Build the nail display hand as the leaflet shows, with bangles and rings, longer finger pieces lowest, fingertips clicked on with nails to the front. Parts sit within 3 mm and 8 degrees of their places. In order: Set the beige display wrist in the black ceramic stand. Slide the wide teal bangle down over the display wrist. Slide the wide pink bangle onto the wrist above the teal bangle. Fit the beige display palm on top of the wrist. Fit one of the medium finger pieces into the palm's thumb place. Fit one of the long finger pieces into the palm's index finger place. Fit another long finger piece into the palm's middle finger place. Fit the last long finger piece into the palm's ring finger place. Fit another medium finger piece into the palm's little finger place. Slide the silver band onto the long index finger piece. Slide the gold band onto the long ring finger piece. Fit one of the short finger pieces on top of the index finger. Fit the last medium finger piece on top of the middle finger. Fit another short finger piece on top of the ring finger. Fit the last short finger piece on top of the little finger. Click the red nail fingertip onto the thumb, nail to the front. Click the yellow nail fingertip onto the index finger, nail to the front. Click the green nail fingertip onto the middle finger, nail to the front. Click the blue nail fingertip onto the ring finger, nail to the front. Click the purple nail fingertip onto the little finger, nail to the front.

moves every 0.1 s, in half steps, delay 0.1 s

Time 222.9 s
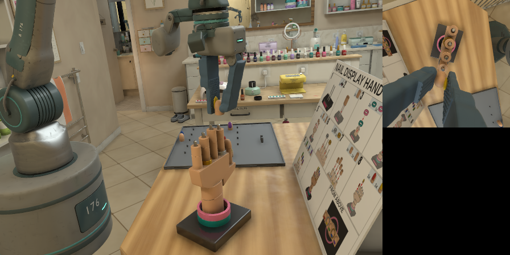C519 R509546397499600501425499566017e427454434

R490522497
R494518499498500498500
R498514500
R500510502
R498508502
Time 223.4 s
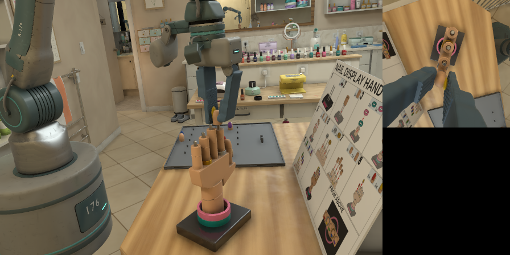C519 R508551396501600499425501566018e426454434

R498510502
R498510500
R498512500
R498514500
R498516500
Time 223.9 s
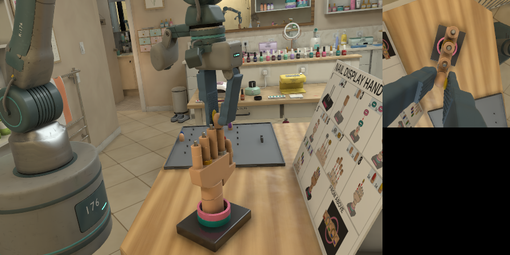C519 R508552396501600499425502566017e427454434

hold
R496508501
R496508503
hold
hold
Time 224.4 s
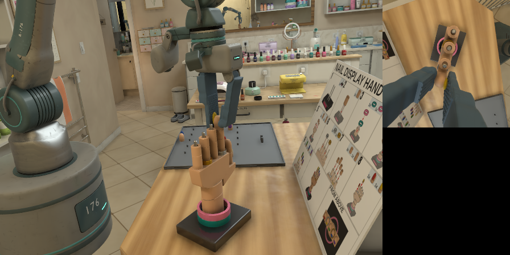C519 R508553396501600498425502566017e427454434

R496502501
R496496501
R498490500
R498486502
R498486502
hold
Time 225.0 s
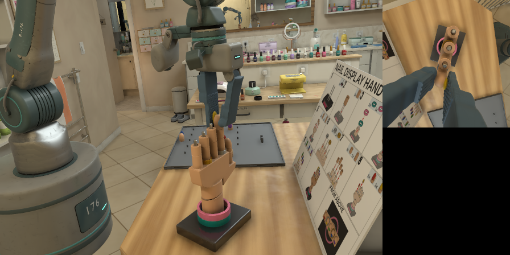C519 R508552396500600499425501566017e427454434

hold
hold
R498502502
R498506502
R498506502
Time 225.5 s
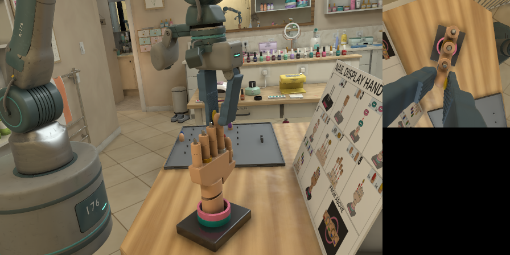C519 R508552396501600499425501566017e427454434

R498500502500500500510
R498496502500500500508
hold
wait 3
R496496503
R494488503
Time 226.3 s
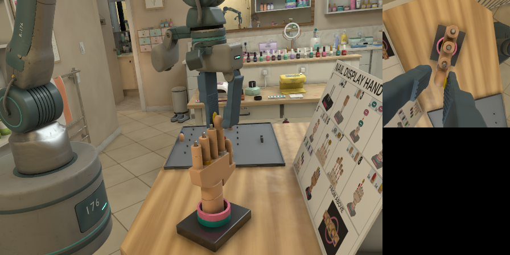C519 R508553396501600499425501566025e427454434

R494464503
R497442506
R504440532500506498500
R511458561500514500504
R514490589500520500500
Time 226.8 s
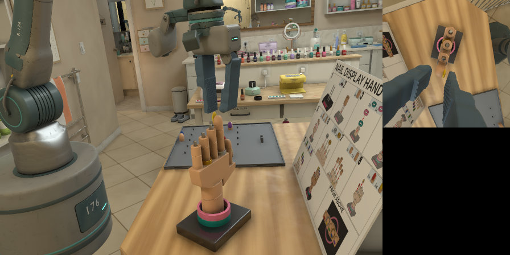C519 R508544398501600499426501567025e424453436

R518516598500526500500
R516536603502530500500
R516542599502532500500
R516548597502534500500
R515550595502534500500
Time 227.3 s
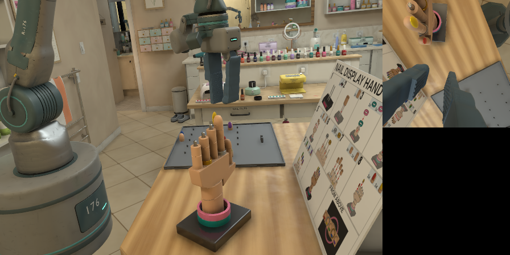C519 R512548422501600499444502583029e425452444

R515554593502536500500
R514558589502536500500
R512562587502536500500
R512566585502536500500
R511568581502534498500
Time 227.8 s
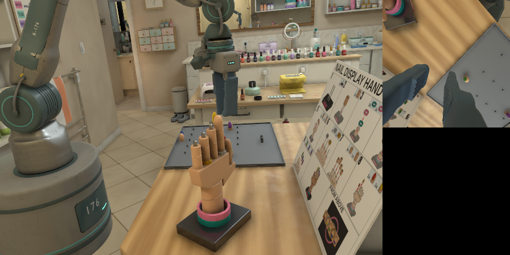C519 R517563445499600499473501596029e432455451

R513572579502532498500
R513574575502528498500
R512576569502526500500
R508568555502520498500
R506554542502514498500
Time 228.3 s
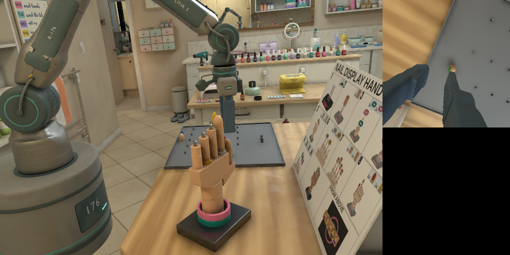C519 R520582465499600499500501600029e444462459

R501528522502508498500
hold
R498498498
hold
hold
